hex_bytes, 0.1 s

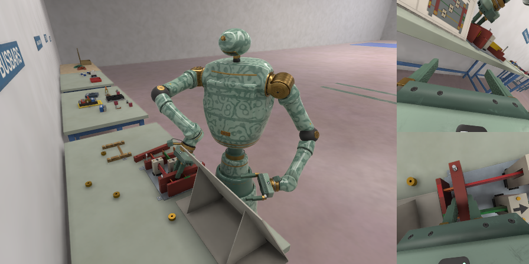R -115 606 824, -40 88 -24, -50 0 86, 23. L 214 706 842, -100 7 -4, -6 -33 94, 110. Base. Camera 1532, -1 43 90, 100 2 0

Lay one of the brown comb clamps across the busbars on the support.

7F880080B803807804A98800800800800800800000800800800
